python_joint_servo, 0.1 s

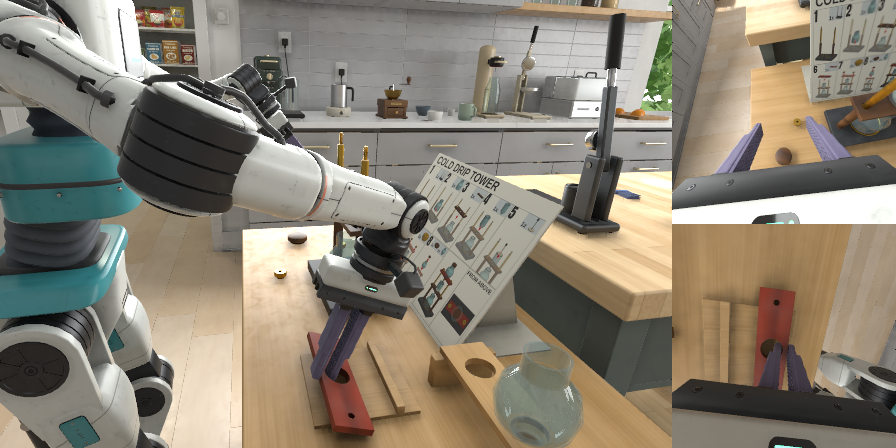R joints 66 53 -90 83 -90 87 125, 387 -334 37, -37 3 -93, -93 9 37, 12. L joints 54 54 -61 129 -140 83 61, 503 199 212, 61 -5 -79, -9 -100 0, 80. Torso joints 395. Base. Camera 246 -810 448, 29 89 -35, 95 -30 3
right.servo_j([1.153, 0.923, -1.573, 1.451, -1.565, 1.516, 2.186])
right.gripper.move(0.012)
left.servo_j([0.949, 0.934, -1.070, 2.243, -2.449, 1.454, 1.067])
left.gripper.move(0.080)
torso.move(0.395)
base.move(0.000, 0.000, 0.000)

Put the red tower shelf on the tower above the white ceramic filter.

right.gripper.move(0.000)
